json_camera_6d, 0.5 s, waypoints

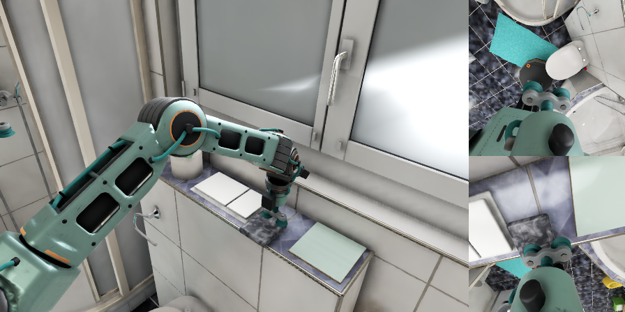R 109 171 887, -3 87 50, 74 35 -58, 40. L -524 -47 713, -1 85 52, 100 -2 4, 40. Camera 668, 1 -85 -52
{"right": {"position": [0.109, 0.171, 0.887], "rotation": [0.676, -0.354, 0.647, 0.737, 0.354, -0.576], "gripper": 0.040}, "left": {"position": [-0.524, -0.047, 0.713], "rotation": [-0.044, -0.520, 0.853, 0.999, -0.016, 0.042], "gripper": 0.040}}

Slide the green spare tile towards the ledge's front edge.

{"right": {"position": [0.241, 0.212, 0.839], "rotation": [0.675, -0.379, 0.633, 0.738, 0.350, -0.577], "gripper": 0.040}, "left": {"position": [-0.522, -0.047, 0.713], "rotation": [-0.044, -0.520, 0.853, 0.999, -0.015, 0.043], "gripper": 0.040}}
